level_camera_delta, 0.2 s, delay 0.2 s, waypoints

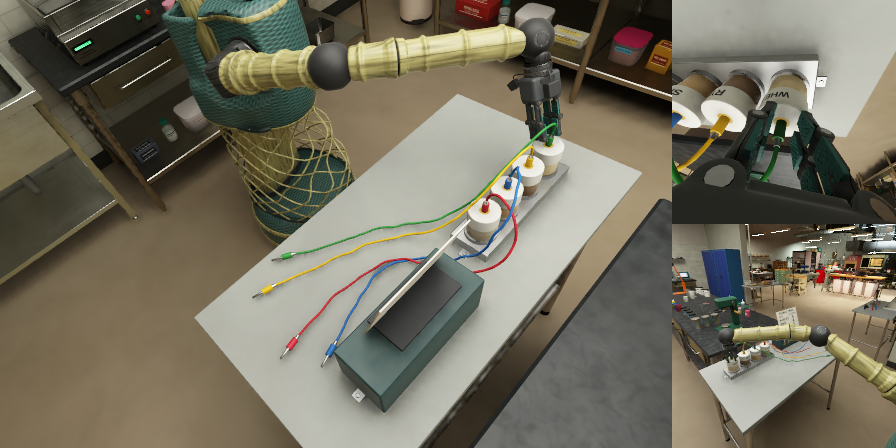R 415 821 860, 18 88 -44, 91 2 42, 30. Camera 968, -12 79 60, 99 15 0

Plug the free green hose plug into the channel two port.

R480480530498513494509
